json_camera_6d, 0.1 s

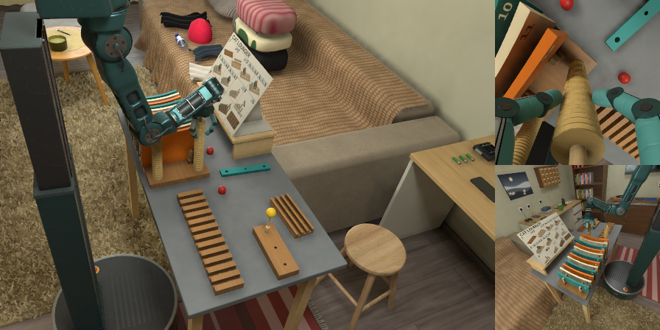R -184 -130 1670, -11 74 66, 56 60 -58, 39, tips 0 -28 153, 24 14 153, -24 14 153. Base. Camera 2014, 11 -74 -66
{"arm": {"position": [-0.184, -0.130, 1.670], "rotation": [0.822, -0.308, 0.479, 0.559, 0.596, -0.576], "gripper": 0.039, "thumb": [0.000, -0.028, 0.153], "index": [0.024, 0.014, 0.153], "middle": [-0.024, 0.014, 0.153]}, "base": [0.000, 0.000, 0.000]}

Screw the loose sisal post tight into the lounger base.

{"arm": {"position": [-0.184, -0.131, 1.670], "rotation": [0.695, -0.414, 0.588, 0.710, 0.523, -0.471], "gripper": 0.021, "thumb": [0.000, -0.023, 0.152], "index": [0.019, 0.010, 0.151], "middle": [-0.018, 0.011, 0.151]}, "base": [0.000, 0.000, 0.000]}
